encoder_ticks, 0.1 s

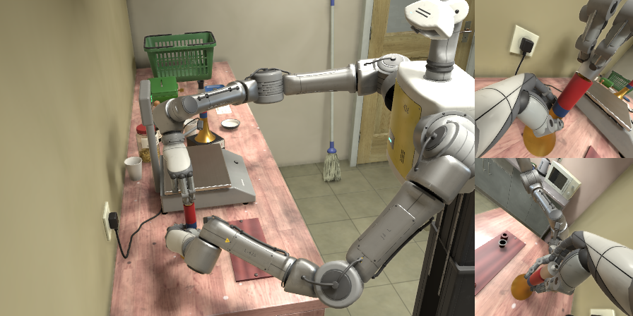R joints 82 23 -61 59 109 -76 -57, 722 29 221, 0 -3 -100, -25 97 -3, 37, tips 14 24 134, 26 77 135, 7 77 136, -11 43 71. L joints 37 25 -29 78 84 -43 24, 725 27 88, -20 -87 -46, -97 23 0, 24, tips 14 -25 134, 24 -64 136, 7 -66 135, -11 -64 131. Torso joints 873. Base. Camera 526 1115 941, 4 -87 -49, -100 -2 -4
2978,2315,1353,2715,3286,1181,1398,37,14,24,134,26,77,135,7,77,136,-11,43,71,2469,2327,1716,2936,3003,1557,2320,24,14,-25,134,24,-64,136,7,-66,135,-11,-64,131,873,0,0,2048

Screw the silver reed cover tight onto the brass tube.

3022,2215,1387,2499,3305,1027,1157,37,14,24,134,25,78,136,7,77,136,-11,44,70,2468,2327,1717,2935,3005,1557,2319,9,11,-56,124,22,-47,129,6,-57,131,-11,-60,130,873,0,0,2048
